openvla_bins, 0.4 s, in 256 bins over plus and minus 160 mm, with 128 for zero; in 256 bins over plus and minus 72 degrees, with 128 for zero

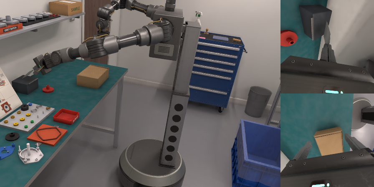R -300 -320 1944, -10 89 44, 97 18 -14, 110. L -653 -157 1584, -72 15 68, -44 -85 -28, 0. Base. Camera 791, 11 -89 -44

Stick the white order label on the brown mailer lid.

128 128 128 128 128 128 255 164 119 155 128 128 128 10 128 128 128
